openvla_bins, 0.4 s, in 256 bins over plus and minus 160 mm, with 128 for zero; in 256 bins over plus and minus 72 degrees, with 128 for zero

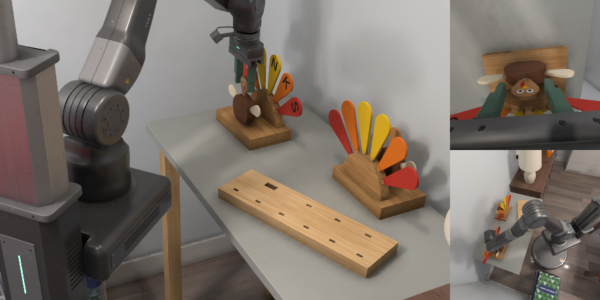R 53 -181 1853, -2 86 50, -45 -46 77, 56. Base. Camera 934, 1 -86 -51

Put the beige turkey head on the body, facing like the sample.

126 95 103 128 128 128 223 128 128 128
